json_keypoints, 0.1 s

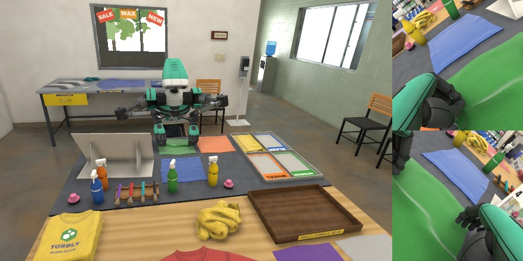R 578 -155 41, 3 3 -100, 99 14 3, 72, tips 15 4 124, 21 90 126, 4 90 126, -12 91 122, -27 89 109. L 608 39 29, 0 -12 -99, -99 11 -1, 0, tips 17 -54 119, 22 -59 127, 5 -46 121, -13 -51 121, -28 -53 109. Base. Camera 2059 -289 806, -88 23 -41, 23 97 4
{"right": {"points": [574.7, -158.7, 161.2, 532.7, -161.2, 39.9, 623.3, -148.3, 42.8], "thumb": [14.6, 3.5, 124.5], "index": [21.0, 90.1, 125.8], "middle": [4.0, 90.0, 125.5], "ring": [-12.5, 90.6, 121.9], "little": [-27.0, 88.7, 109.3]}, "left": {"points": [608.6, 53.3, 148.4, 598.4, 39.8, 29.2, 618.2, 37.5, 29.4], "thumb": [16.9, -53.6, 119.0], "index": [21.8, -58.9, 126.9], "middle": [4.6, -45.5, 120.8], "ring": [-12.9, -50.8, 121.3], "little": [-27.7, -52.5, 109.1]}, "base": [0.0, 0.0, 0.000]}

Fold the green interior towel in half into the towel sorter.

{"right": {"points": [574.1, -158.7, 161.8, 532.2, -160.1, 40.4, 622.5, -147.2, 43.4], "index": [21.0, 90.3, 125.8], "middle": [4.0, 90.3, 125.6], "ring": [-12.4, 90.8, 121.9], "little": [-28.0, 92.3, 108.0]}, "left": {"points": [607.9, 53.3, 148.9, 595.4, 40.0, 29.7, 619.9, 37.2, 30.0], "thumb": [14.8, -36.7, 123.7], "index": [21.2, -57.3, 124.9], "middle": [3.7, -56.4, 124.3], "ring": [-12.9, -56.8, 121.4], "little": [-27.7, -58.5, 109.1]}, "base": [-0.1, 0.0, -0.001]}
